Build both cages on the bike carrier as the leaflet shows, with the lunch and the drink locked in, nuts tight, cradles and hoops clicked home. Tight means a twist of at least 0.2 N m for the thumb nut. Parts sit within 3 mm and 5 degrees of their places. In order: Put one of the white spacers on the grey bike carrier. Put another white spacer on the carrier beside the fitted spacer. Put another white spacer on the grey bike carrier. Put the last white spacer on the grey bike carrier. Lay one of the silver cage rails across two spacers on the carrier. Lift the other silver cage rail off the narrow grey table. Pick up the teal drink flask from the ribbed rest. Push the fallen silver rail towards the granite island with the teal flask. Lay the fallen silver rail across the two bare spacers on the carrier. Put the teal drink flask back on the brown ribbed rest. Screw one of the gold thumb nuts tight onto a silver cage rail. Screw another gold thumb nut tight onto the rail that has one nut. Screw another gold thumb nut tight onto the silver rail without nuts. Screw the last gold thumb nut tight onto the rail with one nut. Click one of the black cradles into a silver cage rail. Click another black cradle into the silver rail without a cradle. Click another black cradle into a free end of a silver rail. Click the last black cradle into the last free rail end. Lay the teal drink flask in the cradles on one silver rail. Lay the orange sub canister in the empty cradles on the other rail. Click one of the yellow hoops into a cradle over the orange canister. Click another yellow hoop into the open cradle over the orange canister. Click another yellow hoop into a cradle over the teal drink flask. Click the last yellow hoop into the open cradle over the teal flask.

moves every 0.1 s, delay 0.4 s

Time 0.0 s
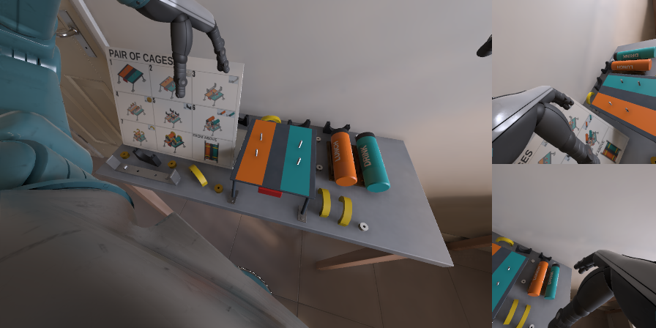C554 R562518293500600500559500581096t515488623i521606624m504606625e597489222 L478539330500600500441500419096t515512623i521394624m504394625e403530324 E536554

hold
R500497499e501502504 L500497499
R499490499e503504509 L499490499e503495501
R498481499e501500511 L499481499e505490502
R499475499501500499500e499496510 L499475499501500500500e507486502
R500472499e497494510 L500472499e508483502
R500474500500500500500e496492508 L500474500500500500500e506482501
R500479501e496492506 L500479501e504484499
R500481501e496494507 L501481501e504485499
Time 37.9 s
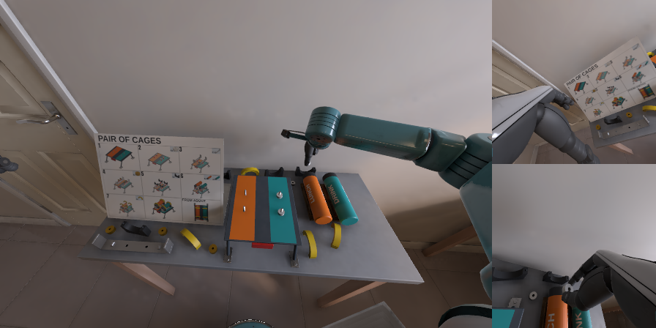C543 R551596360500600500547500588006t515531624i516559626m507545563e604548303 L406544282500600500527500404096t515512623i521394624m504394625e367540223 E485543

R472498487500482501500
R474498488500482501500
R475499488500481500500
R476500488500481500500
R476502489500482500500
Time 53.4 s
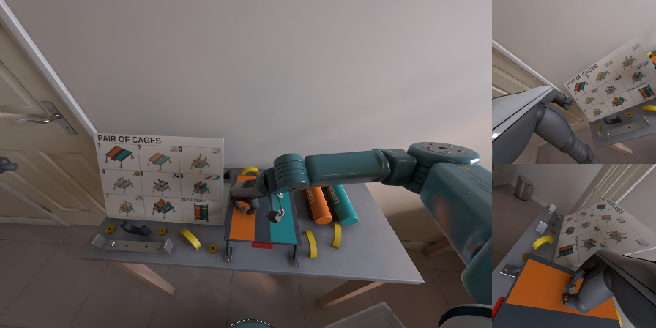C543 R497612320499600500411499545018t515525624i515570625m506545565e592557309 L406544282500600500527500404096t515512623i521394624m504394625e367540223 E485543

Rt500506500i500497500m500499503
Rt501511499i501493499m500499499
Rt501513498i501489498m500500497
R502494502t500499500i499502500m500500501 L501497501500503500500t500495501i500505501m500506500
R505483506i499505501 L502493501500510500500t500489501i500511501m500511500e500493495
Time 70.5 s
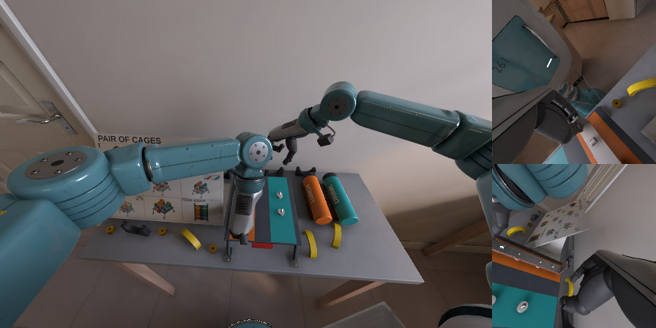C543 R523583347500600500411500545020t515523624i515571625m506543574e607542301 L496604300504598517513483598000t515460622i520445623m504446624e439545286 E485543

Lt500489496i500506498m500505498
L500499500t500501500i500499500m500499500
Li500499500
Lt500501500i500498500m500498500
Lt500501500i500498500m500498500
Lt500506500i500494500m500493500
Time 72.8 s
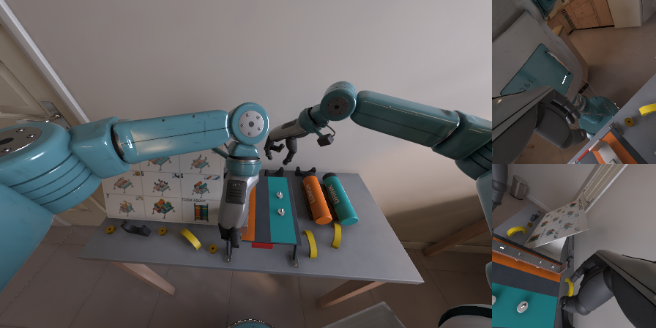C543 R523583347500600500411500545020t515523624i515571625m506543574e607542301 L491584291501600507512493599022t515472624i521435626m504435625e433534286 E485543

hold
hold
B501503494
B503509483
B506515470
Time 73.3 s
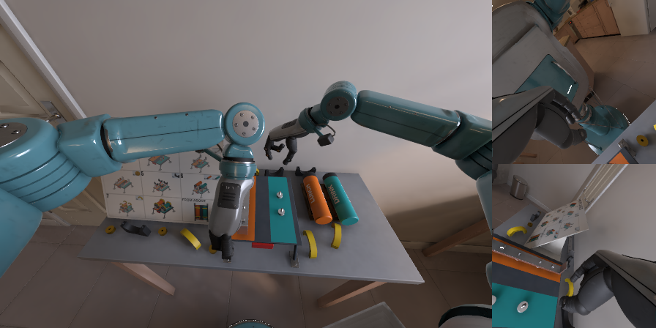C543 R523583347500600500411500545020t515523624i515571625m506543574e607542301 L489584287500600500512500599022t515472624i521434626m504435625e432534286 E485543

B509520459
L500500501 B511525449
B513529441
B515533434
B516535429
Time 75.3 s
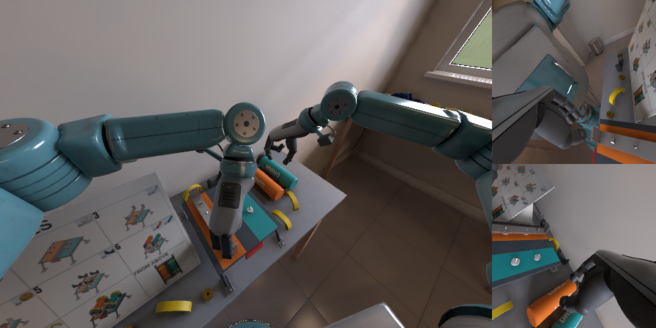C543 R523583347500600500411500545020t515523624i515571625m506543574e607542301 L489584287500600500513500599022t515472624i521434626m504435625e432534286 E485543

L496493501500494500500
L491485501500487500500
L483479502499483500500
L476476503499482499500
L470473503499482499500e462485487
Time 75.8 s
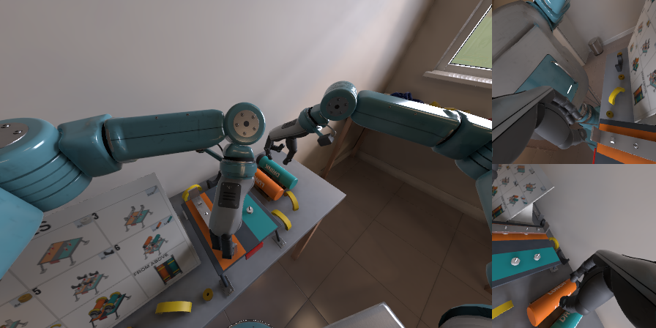C543 R523583347500600500411500545020t515523624i515571625m506543574e607542301 L489584287499600500512500599022t515472624i521434626m504435625e431534285 E485543

L466472503498481499500
L464471502498481499500
L462471501498482499500
L461472501498482499500e463490476
L462473500498482499500e465488473
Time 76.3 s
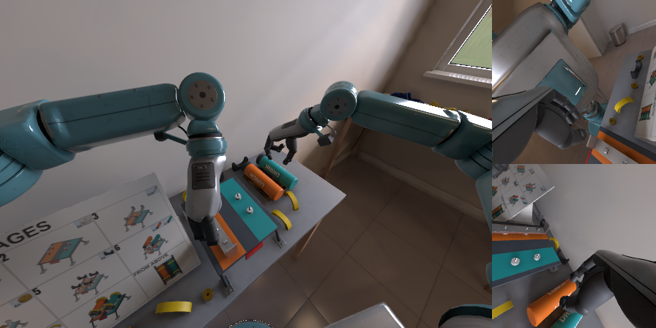C543 R523583347500600500411500545020t515523624i515571625m506543574e607542301 L477571288501600499480501598022t515472624i521434626m504435625e413528279 E485543

L462474500498482499500
L462474499498482498500
L463475498499482498500
L463477497499482498500
L464479497499482498500e478495469
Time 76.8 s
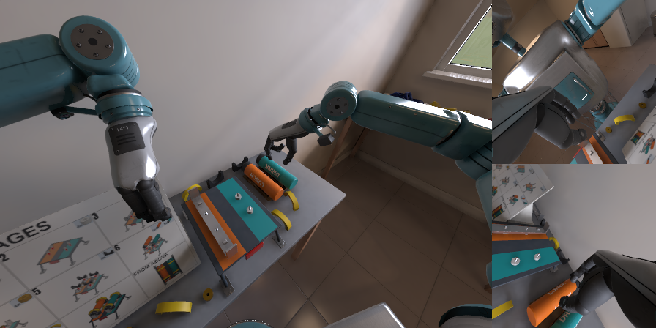C543 R523583347500600500411500545020t515523624i515571625m506543574e607542301 L457556288504600497448505585022t515472624i521434626m504435625e393522266 E485543

L465480497499481498500
L466482496499481498500
L466484496499482497500
L467486495500482497500
L467488495500482498500e487501471
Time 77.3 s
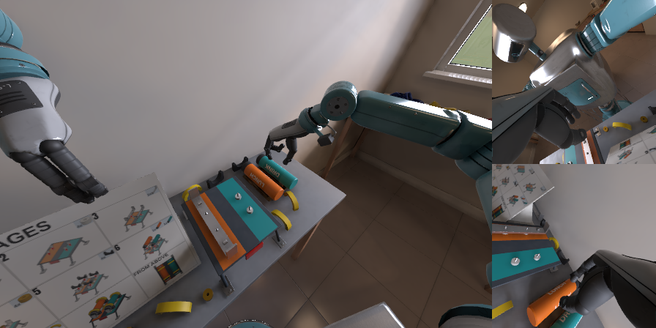C543 R523583346500600500411500545020t515523624i515571625m506543574e607542301 L438543287510599497422509562022t515472624i521434626m504435625e380520249 E485543

L468491494500482498500e488502470
L469493494500482497500e490503473
L469497495500482497500
L469499495501482497500
L470503494501482497500
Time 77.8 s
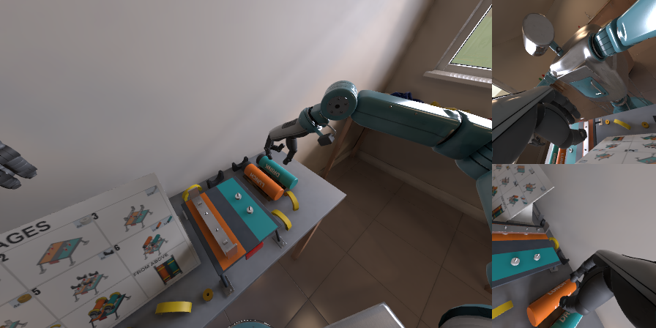C543 R523583347500600500411500545020t515523624i515571625m506543574e607542301 L420536284515599501406514532022t515472624i521434626m504435625e372522234 E485543

L469507494501482497500
L469512495501482497500
L469518496502482498500
L469524496502482498500
L468531496502483497500
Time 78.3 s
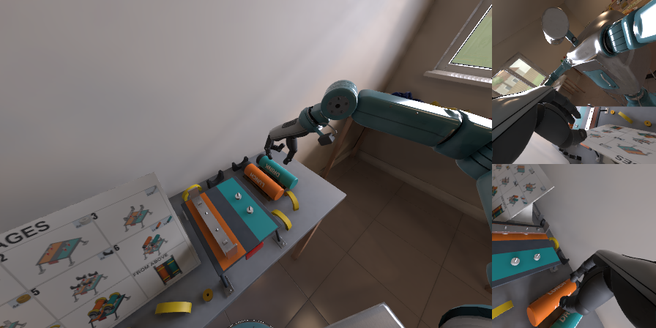C543 R523583346500600500411500545020t515523624i515571625m506543574e607542301 L403534281520598508402520500022t515472624i521434626m504435625e368527219 E485543

L468538498503484497500
L470544500503485498500
L472547502502487498500
L474549503502489498500
L477550504502491499500
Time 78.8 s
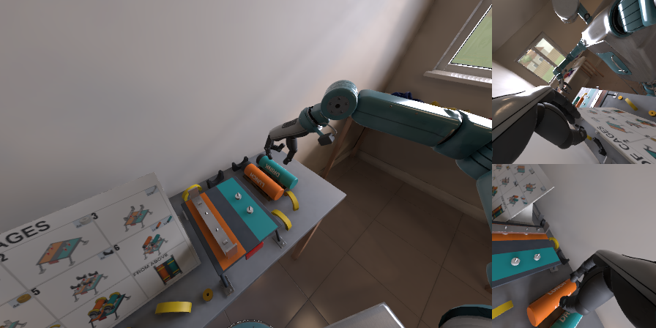C543 R523583346500600500411500545020t515523624i515571625m506543574e607542301 L386547279521596518409526469022t515472624i521434626m504435625e367536202 E485543

L479551504502493500500
L480551504502495499500
L481551505502496499500
L483552506501496500500
L485553507501497500500
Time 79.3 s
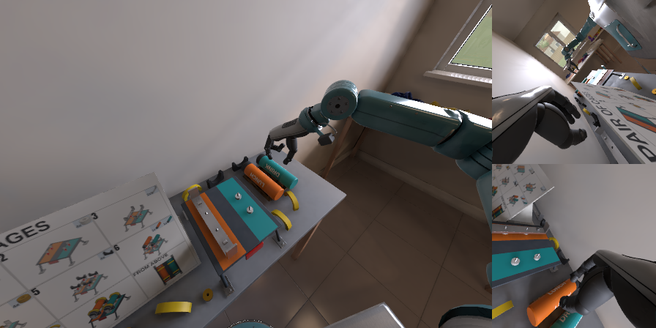C543 R523583346500600500411500545020t515523624i515571625m506543574e607542301 L372573281520594526418531452022t515472624i521434626m504435625e368540195 E485543

L487553506501498500500e497507525
L489551506501499500500e499508527
L492541504e501513521
L496530502e501517513
L499516500
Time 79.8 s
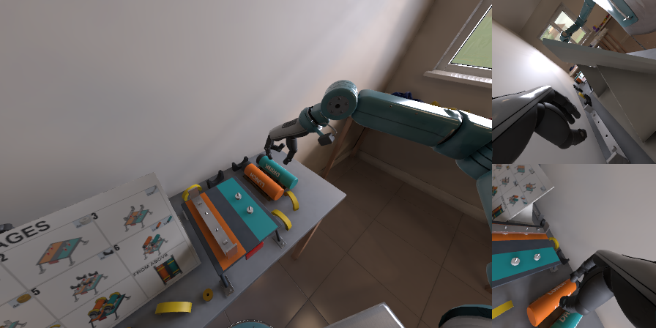C543 R523583346500600500411500545020t515523624i515571625m506543574e607542301 L363601284520593530422534447022t515472624i521434626m504435625e367543204 E485543

hold
hold
hold
L499507501500499500500
L499514502
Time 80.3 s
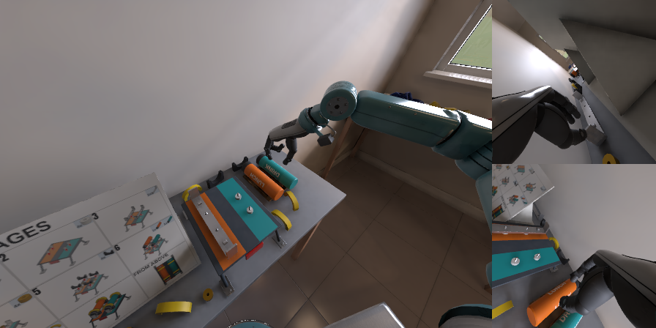C543 R523583347500600500411500545020t515523624i515571625m506543574e607542301 L360618285520593531422534447022t515472624i521434626m504435625e367549211 E485543

L500518502
L500519501t500498500i500503500m500502500
L500516500t500496500i500504499m500501500
L500511500t501482495i500513496m500506498
L500505500t500499500i500501500m500501500
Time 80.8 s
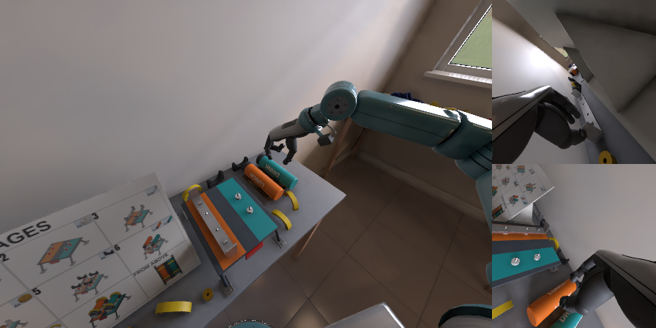C543 R523583347500600500411500545020t515523624i515571625m506543574e607542301 L360622286519593531423534446022t515472624i521434626m504435625e367552213 E485543

Lt501488496i500508497m500505498
Lt501489496i499508497m500505498
Lt501487495i499510496
Lt503477489i499517493m501508497
Lt505466479i499525487m501511495
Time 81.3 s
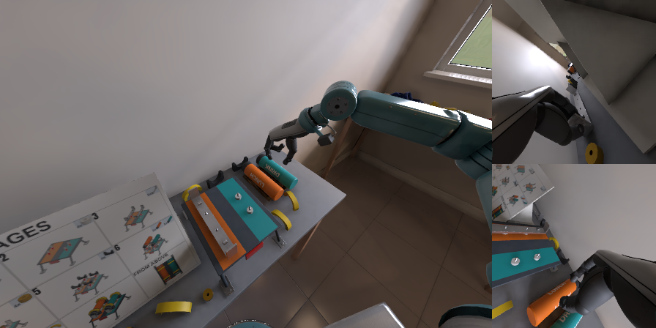C543 R523583347500600500411500545020t515523624i515571625m506543574e607542301 L360628286519593531423534446008t516463622i521441624m504439624e368555215 E485543

Lm501511495
Lt505465478i498527485m500513494
Li498528485
Lm500514494
L500498499t506465478
L502488498
L503476496e498490482
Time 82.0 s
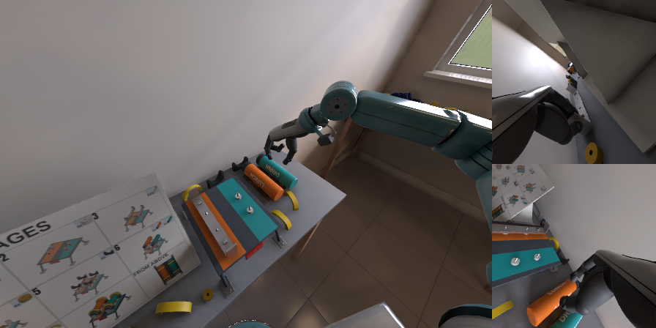C543 R523583347500600500411500545020t515523624i515571625m506543574e607542301 L360628286519593531423534446000t516457621i521444624m504443623e368555215 E485543

L505462494
L507453493
L509448494i498529483m503514492
L511448495
L511448497
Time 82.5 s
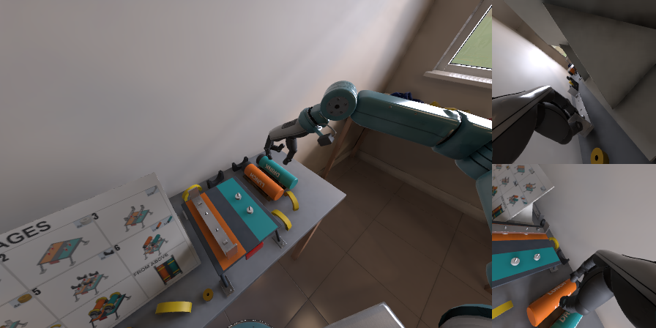C543 R523583347500600500411500545020t515523624i515571625m506543574e607542301 L361621285519593531423533446000t516458621i521444624m502444624e367551208 E485543

L512448499
L513448503
L514449507
L516452511
L517454515
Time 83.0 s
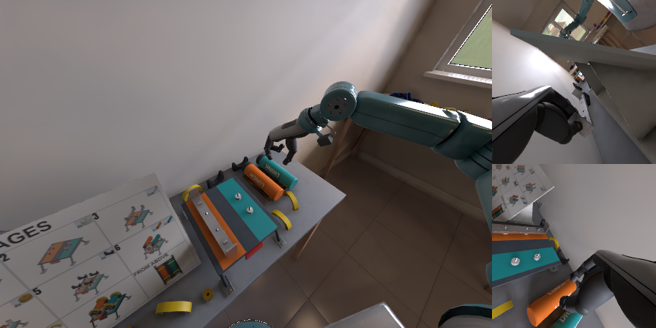C543 R523583347500600500411500545020t515523624i515571625m506543574e607542301 L366594282518593531422533446000t516457621i521444624m505443624e368541196 E485543

L521457521
L525461525
L529468528t506466479m500515491
L534474529
L540481527e499500523
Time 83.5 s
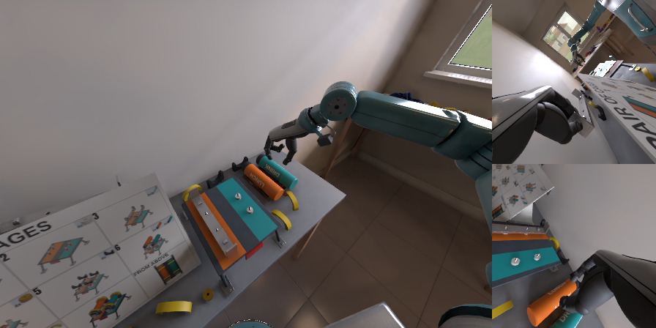C543 R523583347500600500411500545020t515523624i515571625m506543574e607542301 L374568288518593531422533446000t516457621i521444624m505443624e367539198 E485543

L545486521e500498519
L549490512e500498513
L551492504e500498508
L550492495
L547492487
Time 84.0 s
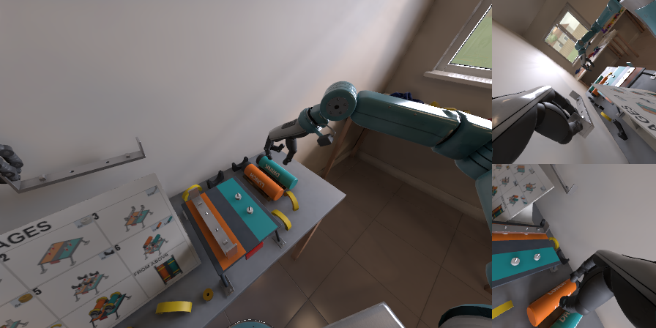C543 R523584347500600500411500545020t515523624i515571625m506543574e607542301 L392554302519593530422533446000t516458621i521444624m501444624e366540212 E485543

L536493485
L524494487
L512497493
Lt505466479
L500499500
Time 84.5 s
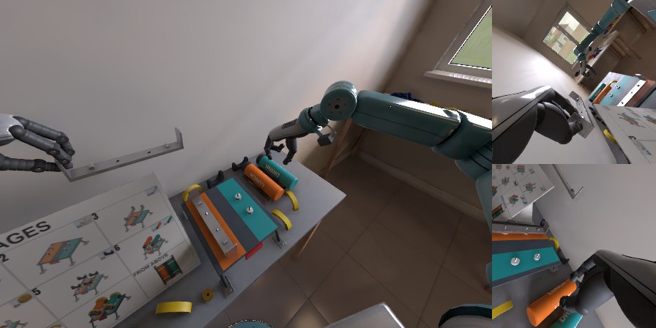C543 R523583347500600500411500545020t515523624i515571625m506543574e607542301 L418549301518593531422533446000t516458621i521444624m501444624e366538214 E485543

hold
R500499500 L500499500501500499500
R500495500e499503499 L500494499e500499500
R500487499e498502498 L500486499e501497502
R500479499e496498497 L500479499501500500500t505467480i498530482m504515491e502493505
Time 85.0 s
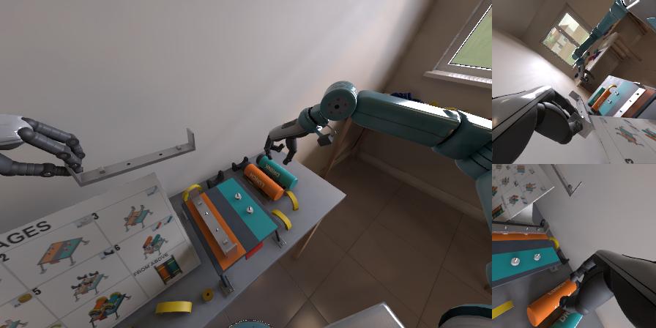C543 R523583347500600500411500545020t515523624i515571625m506543574e607542301 L423548299519593531423533446000t516458621i521444624m501444624e366538213 E485543

R500474499501500500500e495493498 L500474499e503490506
R500474500e495492498 L500474499e503490507
R500478500e495491498 L501478500t504467480m499515491e503490506
R500480501e495490498 L500480501e503489505
R500482500e495490498 L500482500e503489504
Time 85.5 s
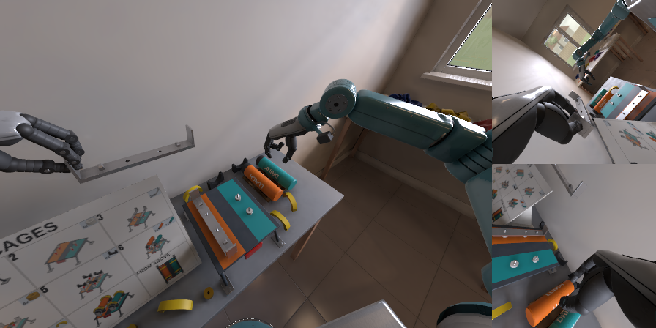C543 R522582348499600500411500545020t515523624i515571625m506543574e605547302 L422547301519593532423534447000t516458621i521445624m504444624e366541217 E485543

R500484500e495490498 L500483500e504491504
R500484501e494491497 L500483501t507467480i497527483e504492505
R500487501499500500500e494492497 L500486501m495518490e505492504
R500494500e494500498 L500493501t511468481i498525485m494520489e504499504
Re496504499 Lt514468481i498523486m497522487e502504504
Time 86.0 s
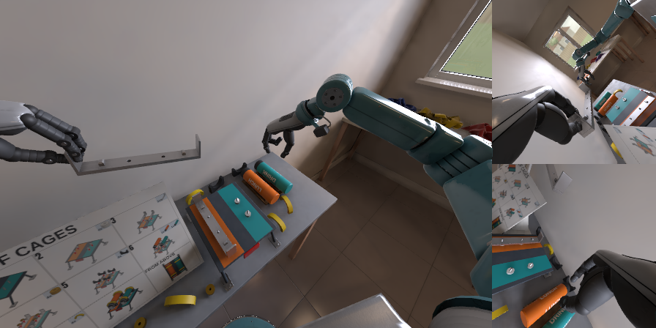C543 R522581352500600500411499545020t515523624i515571625m506543574e601552305 L421546304519593532423534447000t513457621i522446624m510442625e367546223 E485543

hold
L500499500t518468481
L500498499500500499500
hold
Lt520467480i499521487m502522486 B498496507
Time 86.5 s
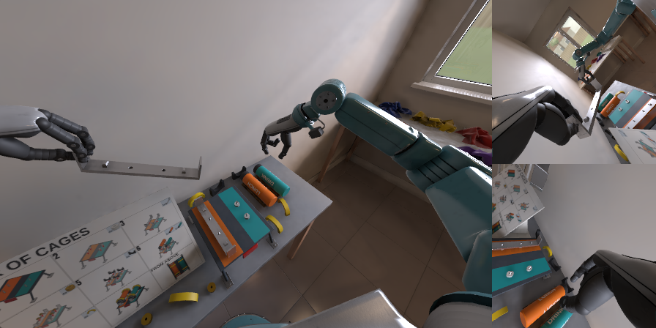C543 R521584354500600499411500545020t515523624i515571625m506543574e598559306 L421549307519593532423534447000t506456620i521451622m505440626e368553227 E485543

B493487520
Lt521467480 B488477535
B484468549
B481462560
Lt521466479i499523486 B479458566
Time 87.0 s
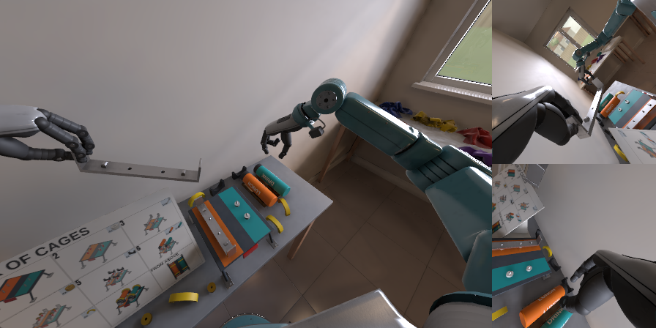C543 R521584354500600499411500545020t515523624i515571625m506543574e599558307 L421549306519593531423534447000t507457620i520450623m503440626e370553225 E485543

B479456568
B479457566
B481461560
B485468549
B489477536
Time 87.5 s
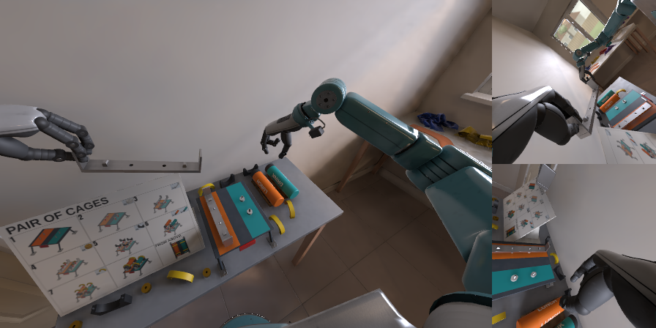C543 R521584354500600499411500545020t515523624i515571625m506543574e599558308 L421549307519593532423534447000t508457620i521449623m503441625e371553223 E485543

B493488521
hold
hold
hold
Lt521466478m502522485
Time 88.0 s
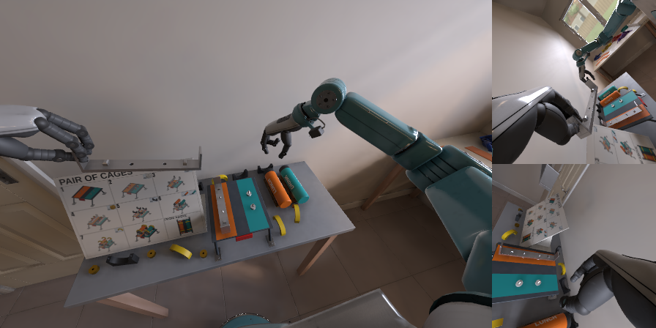C543 R521584354500600499411500545020t515523624i515571625m506543574e598558306 L421548306519593532423534447000t508457620i521449623m503441625e368553226 E485543

L501499500
hold
hold
hold
hold
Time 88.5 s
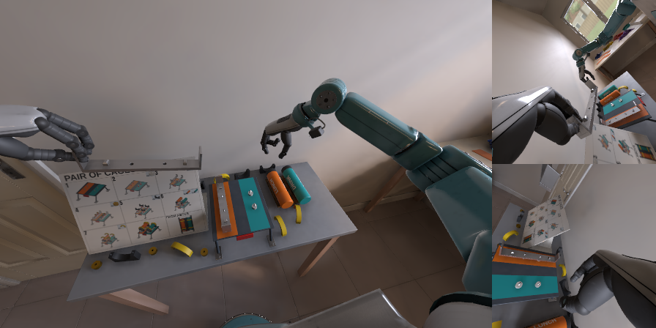C543 R521584354500600500411500545020t515523624i515571625m506543574e598558306 L421549307519593532423534447000t509457620i521448623m504441625e368553227 E485543

B499498501
B496492505
B492482512
B487471519
Lt521465477m501522485 B483461525
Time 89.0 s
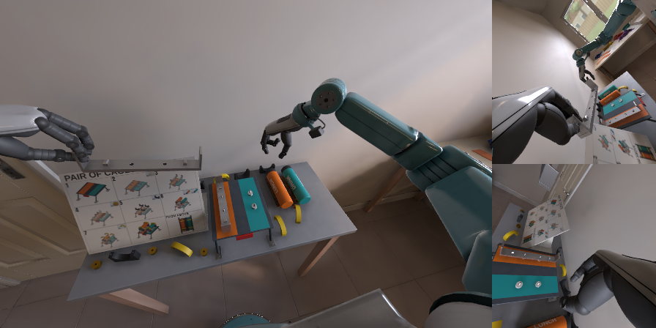C543 R521584354500600500411500545020t515523624i515571625m506543574e599558306 L421549307519593532423534447000t509457620i521448623m505441625e368553227 E485543

B479453529
B477447533
B476443536
Li499525484m502520487 B475441537
B475442536
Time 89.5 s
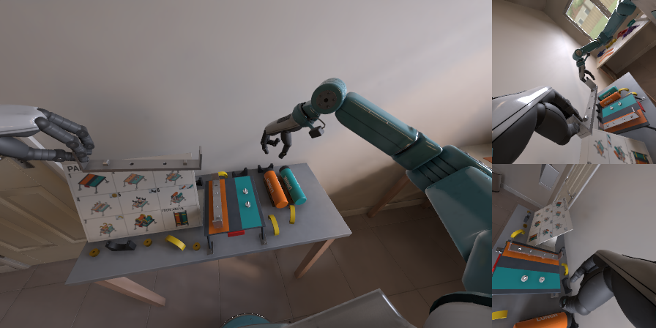C543 R521584354500600499411500545020t515523624i515571625m506543574e599558306 L421549307519593532423534447000t509457621i521448623m503441625e369553227 E485543

B477445535
B479450532
B481457528
B485465522
Lt516466478i499529483 B489475516
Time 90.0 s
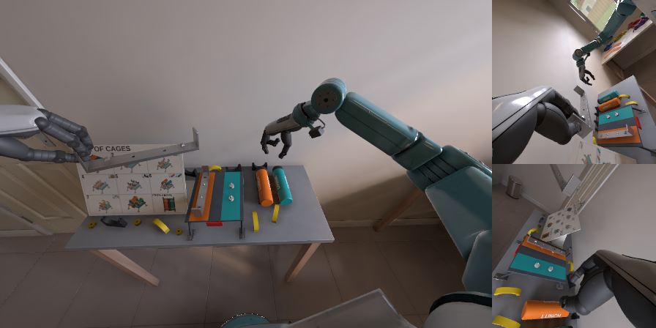C543 R521583354500600500411500545020t515523624i515571625m506543574e598558307 L421548307519593532423534447000t513457621i521445624m505443624e368553228 E485543

B493485510
hold
Lt505468480i499530482m500512492
Lt493474485i500530482m500500503
Lt486483490i499514492m500496506
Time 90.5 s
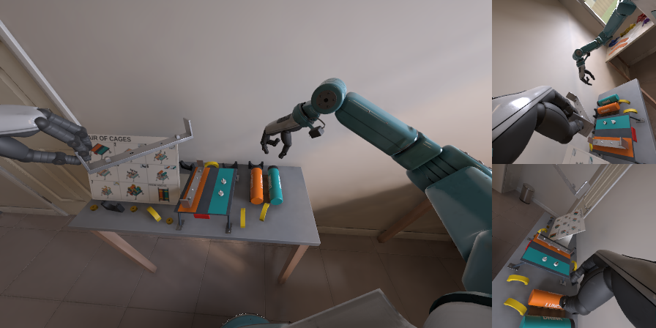C543 R521584354499600500411500545020t515523624i515571625m506543574e598558306 L421548307519593531423534447000t525457621i520444624m505449621e368553227 E485543

Lt487494499i499503500m500498505
Lt488494498i499505498m500501501
Lt481528517i501482510m499491507
Lt482523515i501486508m499491506
Lt485506506i500499501m500498502
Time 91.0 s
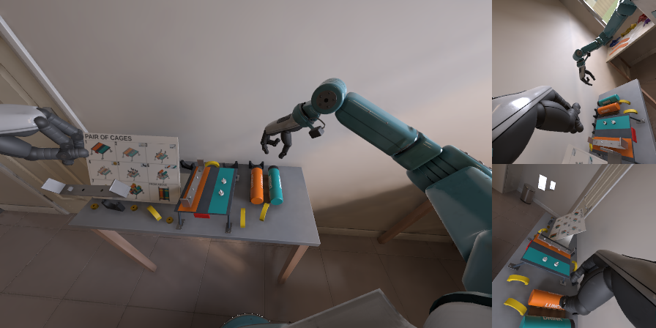C543 R521584354500600500411500545020t515523624i515571625m506543574e598558306 L421548307520593532423535447000t534432607i520465615m505457618e368553227 E485543

Lt488487491i499514491m501510494
Lt490482487i498518487m501514492
Lt490485490i498516488
Lt490488492i498514489m500503499
Lt490489492i498513491
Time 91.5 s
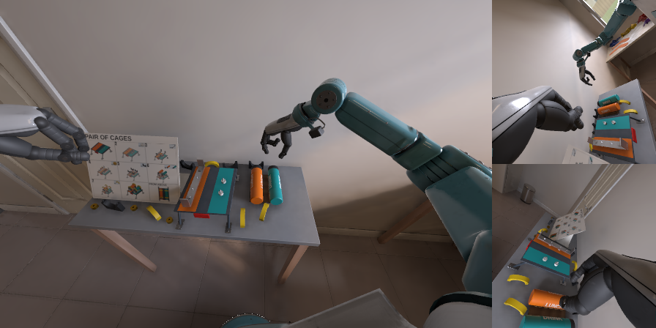C543 R521584354500600500411500545020t515523624i515571625m506543574e598558306 L421548307520593532423535447000t533434612i520460620m504454622e368553227 E485543

Lt490489491i497512492m500499501
Lt490490491i497511493
Lt490491491
Lt490492491i497510493
Lt490491492i496509493
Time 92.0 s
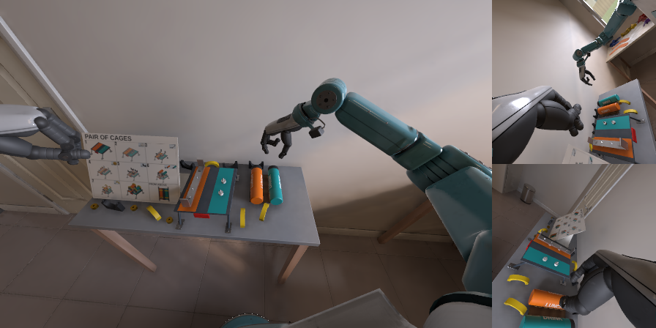C543 R521584354500600500411500545020t515523624i515571625m506543574e598558306 L421548307520593532423535447000t534432610i520461618m505463617e368553227 E485543

Lt491491493
Lt492491495i496507495
Li495506495 E501501
Lt492490495 E515508
Lt492489494i495505496 E542522
Lt491489492i495503497 E577540
Lt491490491i495502498 E606555
Li495501498 E625565
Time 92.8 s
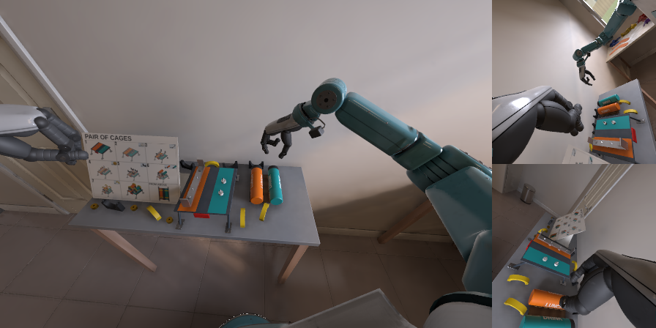C543 R521583354500600500411500545020t515523624i515571625m506543574e599558306 L421548307520593532423535447000t536435609i519464616m505463617e368553228 E485543

Lt491492493 E628566
Li496501499 E615560
Lt491492493i497500500 E587545
E551527
Lt490492493
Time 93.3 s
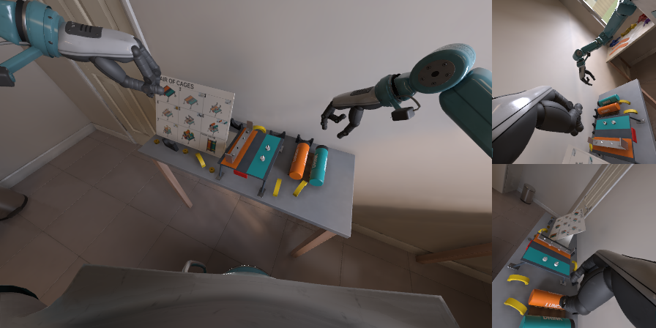C558 R577579333499600500442500582020t515523624i515571625m506543574e623554254 L467544338532593519407535489000t537435607i518465615m505463617e383548293 E513557

Lt491492495
Lt492491495
Li497499500
Li496499499
Li496500499
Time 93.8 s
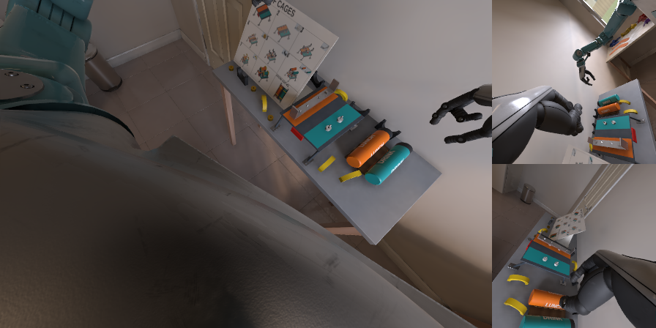C569 R609575301499600500476500597020t515523624i515571625m506543574e622550211 L507540346537593506409535524000t536436607i517466614m505463617e413545335 E534569

L500500500500500501500t493492495i497499500
L501500500500499506500t490505504i497487507m499490504
L502499500501498511500t488530513i499471512m499475507
L503499500501498515500t486547516i498457512m499471507
L503500499501498516500t490547514i495462508m500472505
L503500499500498516500t492529506i498477502m500484502
L502499500500497517500t494511501m500492500
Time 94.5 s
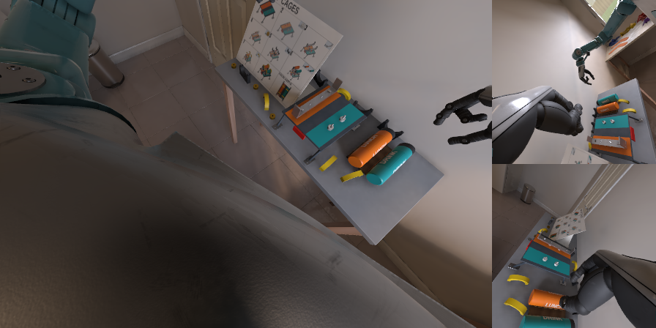C569 R609575300499600500477500597020t515523624i515571625m506543574e622550210 L508540346531595506407529524000t535437608i519464616m505458619e417543337 E534569

L503499500501497517500t495502500
L503500500501498516500t497499500
L503500500501498516500t498498500
L502500500500498517500t498498500e523481504
L503500500500497517500e519477502
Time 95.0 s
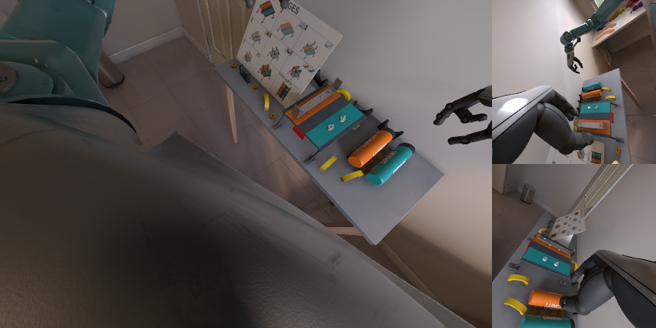C569 R609575300499600500477500597020t515523624i515571625m506543574e622550210 L508540346501600507402500520046t520485624i515421627m504426625e431536343 E534569

L503500500500497516500e516476500
L502500500500498514500t499499501e514478499
L501501500500499511500
L501501500500499506500
Lt499499500
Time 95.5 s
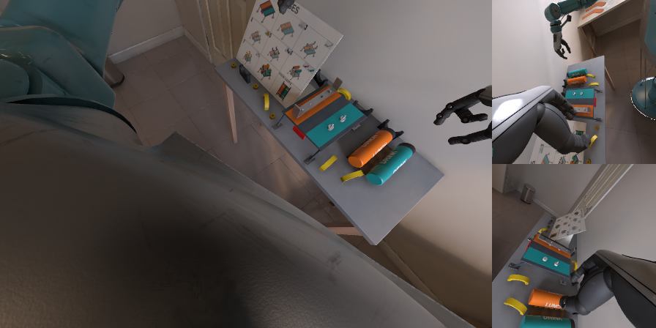C569 R609575300499600500477500597020t515523624i515571625m506543574e622550210 L508540346471595507406470515045t517483624i515421627m504425625e443525345 E534569

Le499497500
Re500500500
hold
hold
hold
